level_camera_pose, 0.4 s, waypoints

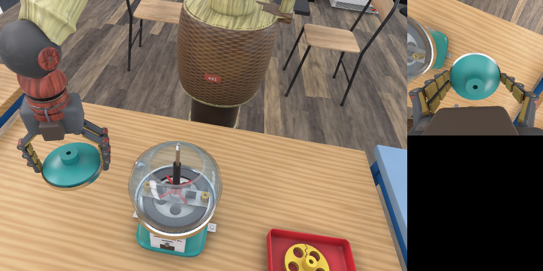R -235 525 381, -1 100 -1, -98 -1 -21, 122. Base. Camera 1422, 7 73 68, 100 -9 0
R441631345499600499402499479122 B500500500

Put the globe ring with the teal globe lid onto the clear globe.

R465601342500600499406500465117
